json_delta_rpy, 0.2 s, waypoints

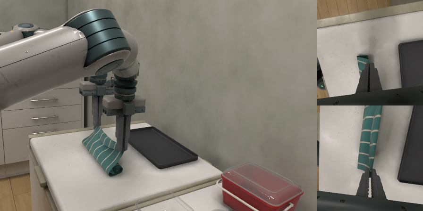R 602 122 92, -1 0 -100, 98 19 -1, 7. L 558 358 92, -1 0 -100, 98 19 -1, 2. Base. Camera 385 -694 483, 36 89 -28, 93 -36 8

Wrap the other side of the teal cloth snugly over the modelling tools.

{"right": {"position": {"x": 25.0, "y": 4.3, "z": -46.8}, "rotation": {"roll": 0.0, "pitch": -0.6, "yaw": 0.0}, "grip": 0.05}, "left": {"position": {"x": 24.2, "y": 4.9, "z": -46.9}, "rotation": {"roll": 0.2, "pitch": -0.5, "yaw": 0.0}, "grip": 0.04}, "base": {"forward": 0.2, "left": 0.0, "turn_left": 0.0}}
